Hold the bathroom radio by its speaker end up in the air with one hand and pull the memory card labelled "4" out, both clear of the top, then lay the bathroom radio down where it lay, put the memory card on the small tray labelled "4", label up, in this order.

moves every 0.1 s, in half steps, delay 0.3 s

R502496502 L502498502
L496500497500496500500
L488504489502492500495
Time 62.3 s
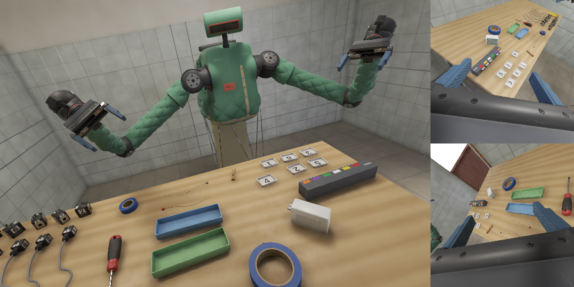C527 R413546382577540450436543436110e350610499 L619543431432544441435502576110e689610543

L475510474506484501500
L464516458508476502500
L454524446510468500500
L449526440510466500495e472502437
R501496504 L447528440512464500500e464506427
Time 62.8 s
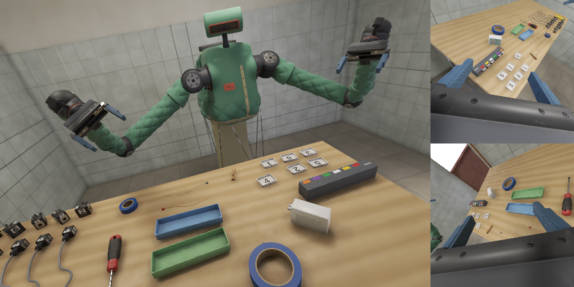C527 R413546382577540450436543436110e350610499 L615544427437546437429499571105e689610541

R501496504500500500492 L445528440512464502500
R510498502498500502500 L449528442510464502500
R522500501495498503484 L447530442512462500495
R541504498493498505500 L447530440512462500500
R557510493491498506493 L447528442512464500500
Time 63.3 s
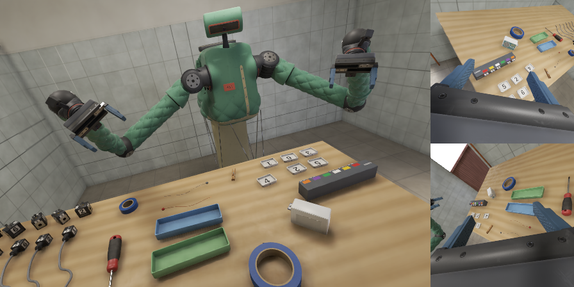C527 R413546382577540451436543436110e350610499 L601552410458552426411492545100e682609525

R569512492489496506500 L448530444512464500500
R573512491488496508493 L448530444510464500495
R575514491488496508500 L446530444510464500500
R573514491488496508492e523508470 L448530444512464500500
R575514491488496508500 L446530444512464500500e446460425
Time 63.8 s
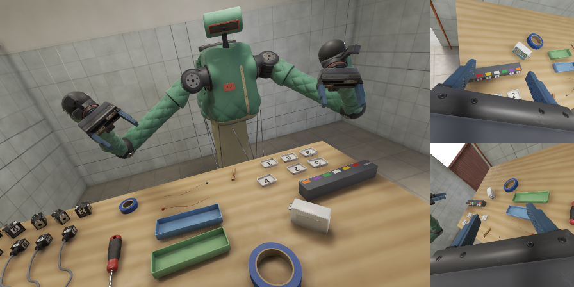C527 R427549380576540449436535431080e352610496 L587561394483561422401489513090e668609504

R573512491486496507493 L446532446512464500495e475424434
R577514492486496507500 L448532446512464500500e480400430
R578514490486496507492 L446532446512464502500e471396431
R574514489488496508500 L447532448512464502500e459398430
R574514489488496510493 L445532448512464502495e447396430
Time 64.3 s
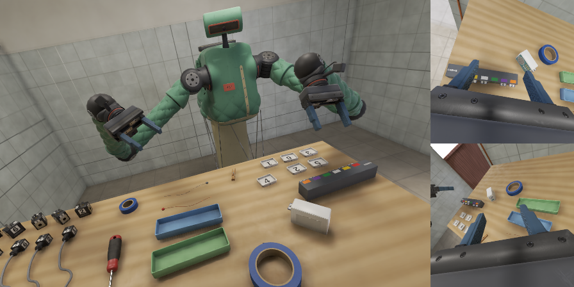C527 R446554376575540448436522426065e356611490 L573570378508569428403489479085e654601485

R575514491488496510500 L445534448512464500500e437398432
R575512491486496507493 L445532448512466500500e426404436
R575514491486496507500 L445532450512466502500e411408437
R576514489488496508492 L445532450512464502496e400424442
R576514489488496508500 L447532450512466502500e385454445
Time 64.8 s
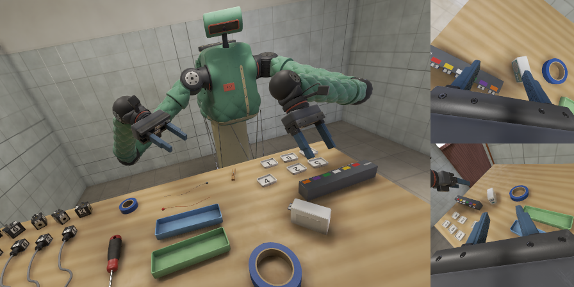C527 R465559373574541446438509422043e363613481 L558580363529576442415492447080e644573468

R575514491488496508497 L447534450512466502500
R573514491488496508500 L458538455510472502500
R569512492488496508500 L475542464508480502500
R558510494491498506500 L495538474504488501500
R541504498493498505500 L507530485
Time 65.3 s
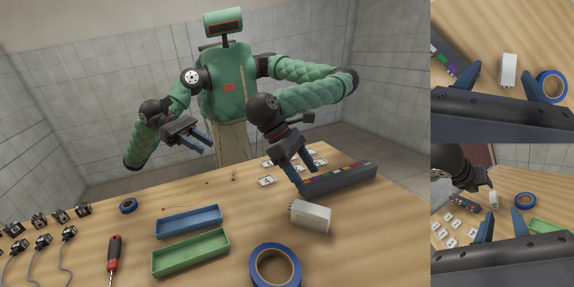C527 R485564369573540444441496419032e374617472 L544590349543582462436498423076e619557454

R524500501 L509516494
hold
hold
L499498504
hold
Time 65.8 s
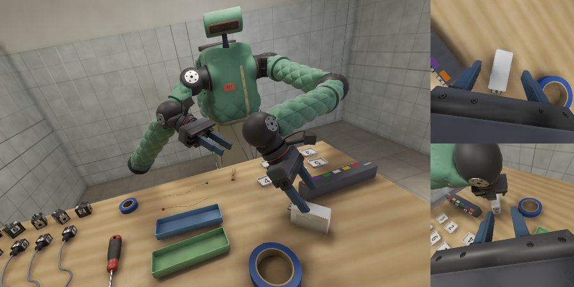C527 R496567367572539443443488419032e382619466 L544598343546583468443500418076e608560451

L502498502500498500500
hold
R503494505 L502496502
R503492505
hold
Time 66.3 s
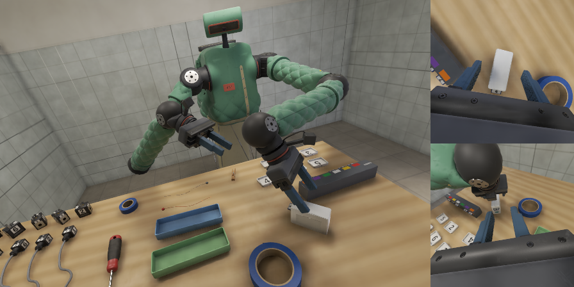C527 R496567367573539444443489419032e382620466 L543598344546583468443500418076e608560451

hold
hold
L509508498500502500500
L516520493500502500484
L525536487500502500500
L528546481500502502474
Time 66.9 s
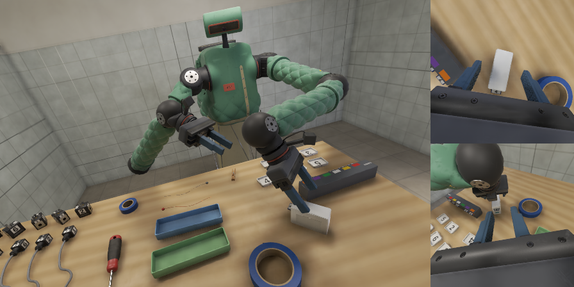C527 R496566367573539444443489419032e382619465 L543598343546583468443500418076e608560451

L530546482498502502500
L526540485
L519528490
L509516496
L504504499
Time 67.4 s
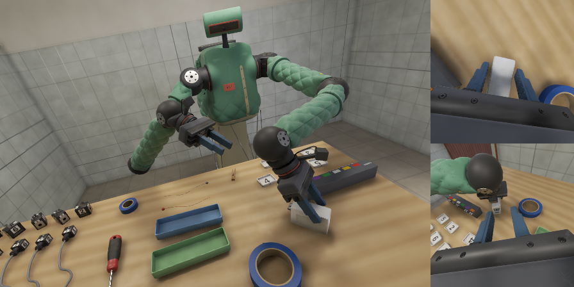C527 R496566367573539444443489419032e382619466 L549608339545583467442500419050e610565452

L502498502
hold
L502496502500500500476
L502498502
hold
hold
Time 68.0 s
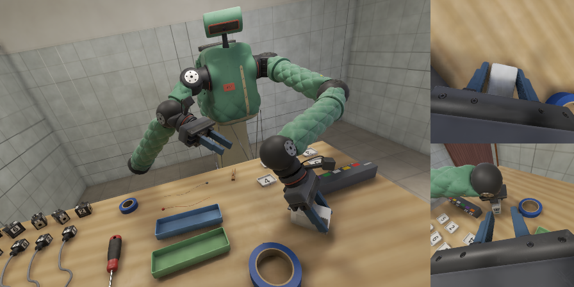C527 R496566367573539444443489419032e382619466 L552613337545583467441499419050e610567452

hold
hold
R510500500498500502500 L502492502
R523502497 L502482502
R543506490495500503500 L502464502500500502500
R559510484493498505500 L502448502499500506500
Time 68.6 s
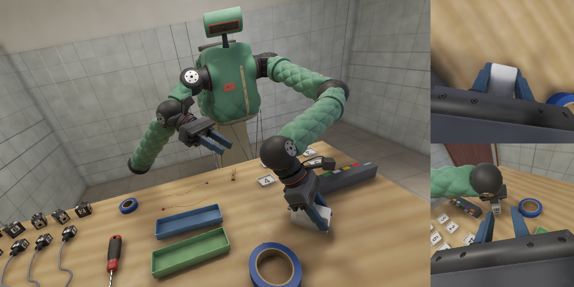C527 R496566367573539444443489419032e382619466 L552613337545583467441500419040e610567452

R572512480491498506500 L501432504496498509500
R576512479491498506500 L501422504493498515500
R578514477491496506500 L501416504490498520500
R574512479491496506500 L501422504489498522500
R564512478493498505500 L500430502489498522500
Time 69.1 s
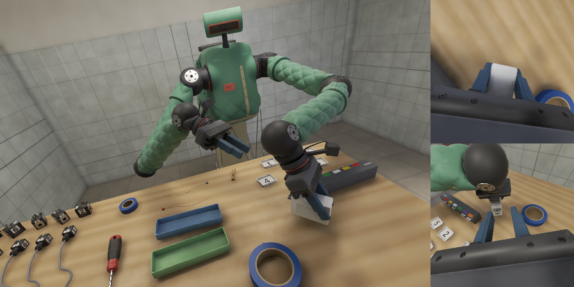C527 R510570363572539442445482419032e391621460 L552601337541584465442495419040e612563452

R549508480495500503500 L500442502490498520500
R534504485 L499458504493498515500
R520498492 L499472504496498509500
R509498498 L502486502
hold
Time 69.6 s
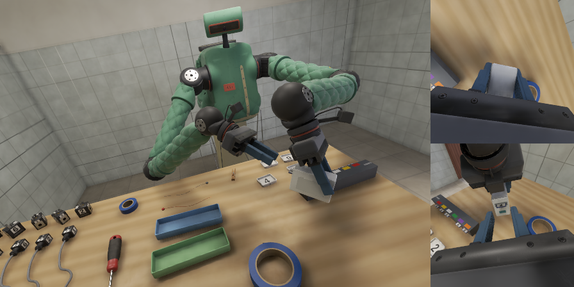C527 R526573356571538441447474419032e405623453 L552584337526587458446477419040e619559454

hold
R502496502
hold
L502496502
L503494505
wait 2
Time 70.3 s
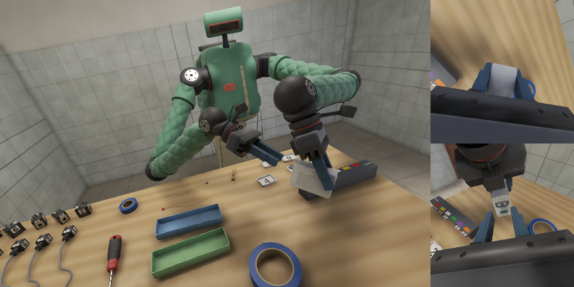C527 R528573355571538441447474419032e407623451 L552582337524587457447475419040e621558455

L501494504
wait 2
R506498499
R513498497
R520498490
R525498487500498500497
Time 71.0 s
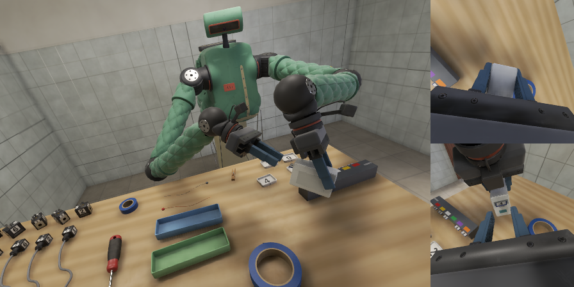C527 R528574355571538441447474419032e407623451 L552582338524587457447475419040e621558455

R527498487500498500497
R522498490
R513496495
R507496497
R504498501
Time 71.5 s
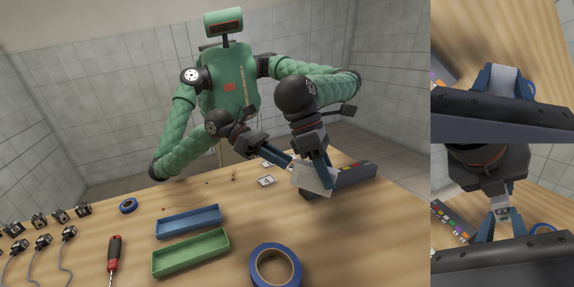C527 R534574352572539442448475419029e412623449 L552582338524587458447475419040e621558455

R504498503
R502496502500500500488
R502496502
hold
hold
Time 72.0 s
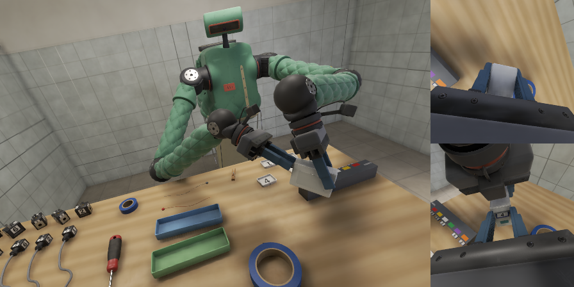C527 R535574351572538442448475419029e414623448 L552582338524587457447475419040e621558455

R502496502500500500493
R502496502500500500504
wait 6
R504496503
hold
hold
hold
R499496504
R494496507
R487494514
R482492519
R475492523
R470490525
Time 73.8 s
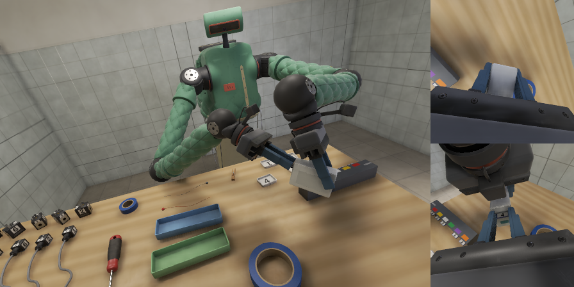C527 R535574351572538442448475419023e413623448 L552582338524587458447475419040e621558455

R463490529e476508519
R461488531e471508521 L500496502
R468492526e474504517
R480492518
R490496510
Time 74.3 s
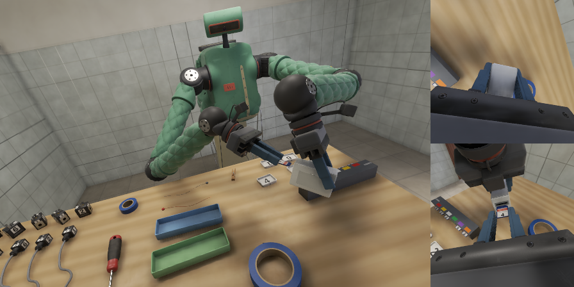C527 R527573356572538442448475419023e407623452 L552582338524587457447475419040e621558455

hold
hold
hold
R501500513502498500500 L501506504501500496500
R501506523504494503500 L501520504504502491500
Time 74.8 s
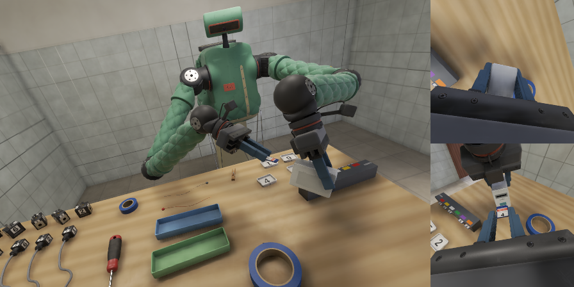C527 R522572360572538442448475419023e402623454 L552582338524587457447475419040e621558455

R501516535507488506500 L502542502508502483500
R500524547512484509500 L502558500511502478500
R498532557516482511500 L500572502511504476500
R500532561516480511500 L500574502511504478500
R501532566516478511500 L502574502508502483500
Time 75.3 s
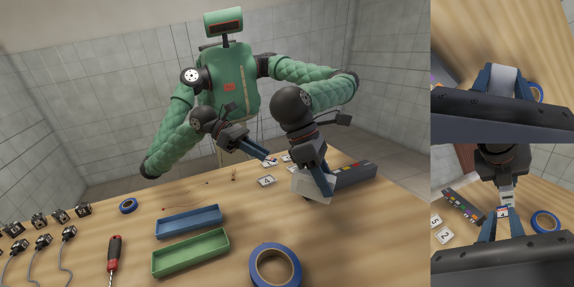C527 R522575365574543448453477415023e399623455 L552589338532586461445483419040e619559454

R499532563516478511500 L502566502504500489500
R498530559516480511500 L504550503504500493500
R499526555514482511500 L502532502
R499520545511486508500 L499518504
R500512529507492506500 L499508504500500500520
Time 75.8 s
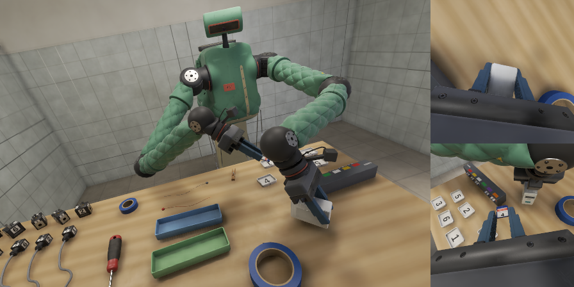C527 R521585380576556469471486405023e392620458 L552609337545583466442499419040e611564452

R501504515504496503500
R501498506502498500500 L502498502
R502498502 L502498502
hold
hold
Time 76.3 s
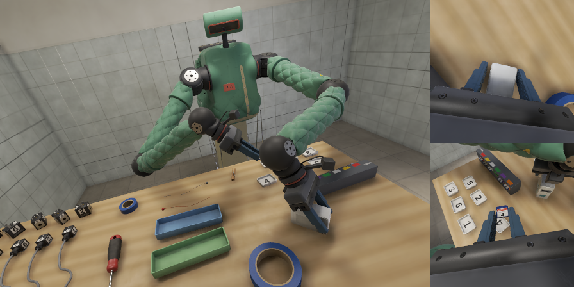C527 R521589388576562480480492402023e390619459 L552613337546583467442500419060e610566452

hold
R499510506504496503500 L494486507
R498526512507492506500 L487472512
R496548518509488508500 L478452520
R498562520511486508500e506520511 L474438527
R503558515509488506500 L485432534
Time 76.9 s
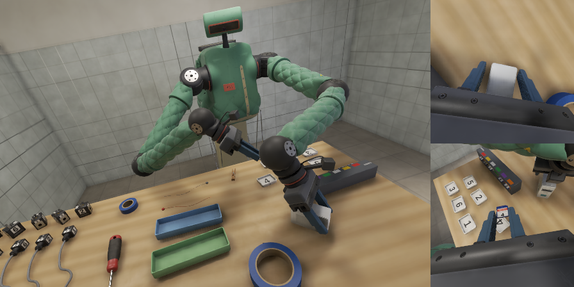C527 R521590388575563481482493402023e390619459 L551612338546583467442500419060e610566452

R507544507505494505500 L504432538
R507524506 L535438538
R505508505 L553444538
R504500503 L553456531e544478513
L534472521e525472507
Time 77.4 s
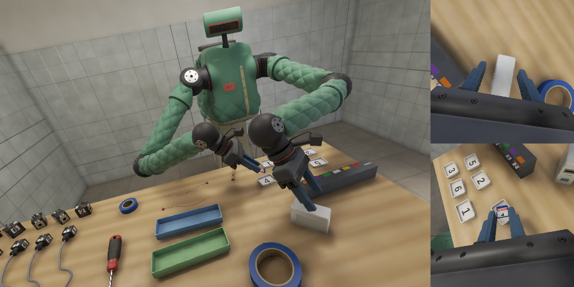C527 R521604392573568493491500400023e390622462 L547598344546583467441500419060e613560452

L518484512500500500500e510476502
hold
hold
R502496502
hold
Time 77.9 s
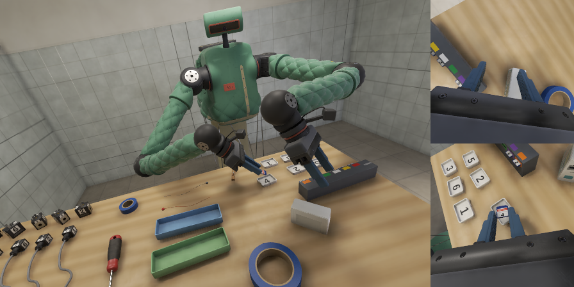C527 R521606392573568493491500400023e390623462 L557588351545583466441499419060e624552456

hold
R504502503 L502496502
R505508503500498500500
R512516502
R516522503
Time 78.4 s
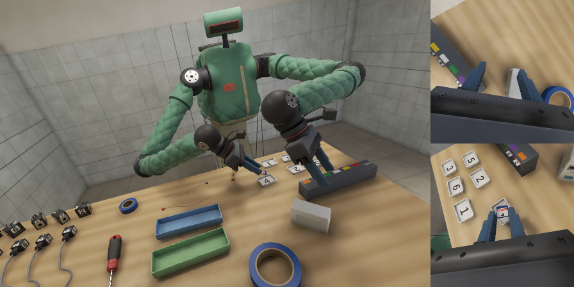C527 R521606392573568493491500400023e390623462 L557589351545583467441499419060e625552456

R516524503
R512520502500500500500
R508516502
R505512503
R505508503
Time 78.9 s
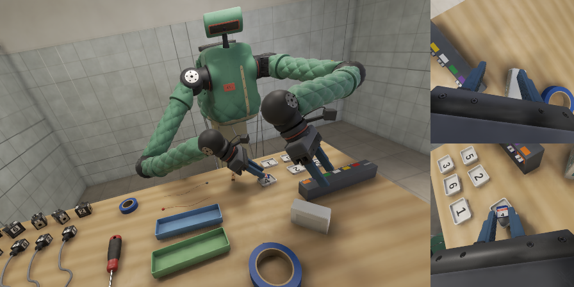C527 R524611392573568494492500400023e391625463 L557589351545583467441500419060e625552456

R504504503500500500510
R502500502500500500505
R502498502
hold
hold
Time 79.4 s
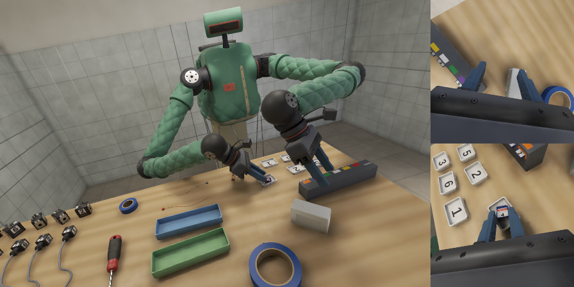C527 R525615392573568494492500400023e392626463 L557589351545583467441500419060e625552456

hold
R498490502
R491484502
R483468505
R476454505
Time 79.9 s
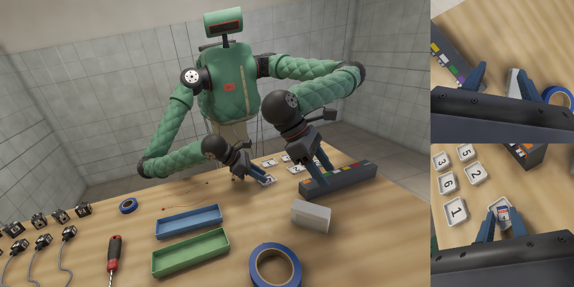C527 R525615392573568494492500400028e392627463 L557589351545583467441500419060e625552456

R471438504
R469426504
R466420505
R468424506e495474487
R477440503
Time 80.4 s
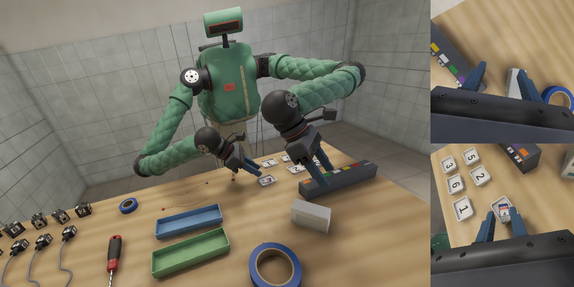C527 R520606392573568494492500400028e388622462 L557589351545583467441500419060e625552456

R485462503
R493480503
R498490502
hold
R502496502
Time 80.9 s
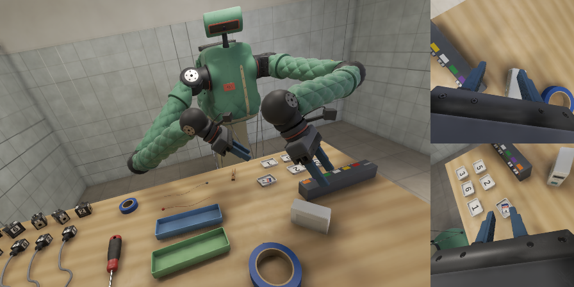C527 R513590393573568494492500400028e385615460 L557589351545583467441499419060e625552456

hold
hold
hold
hold
hold
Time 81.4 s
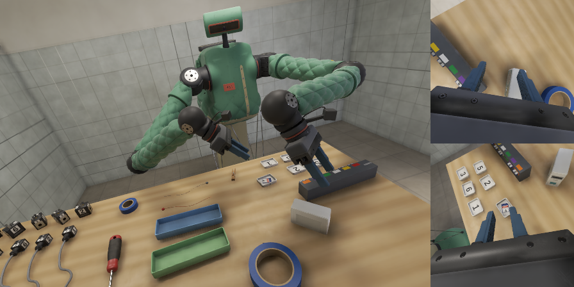C527 R512589393573568494492500400028e385615460 L557589351545583467441500419060e625552456

hold
hold
hold
hold
hold
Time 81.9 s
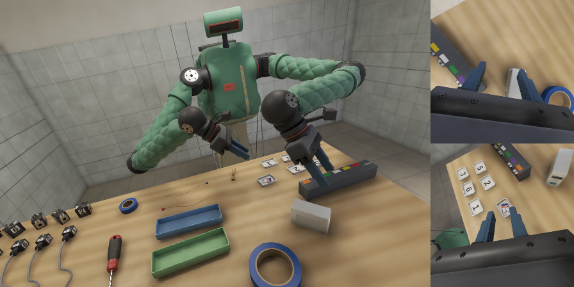C527 R512589393573568494492500400028e385615460 L557589351545583467441500419060e625552456

done
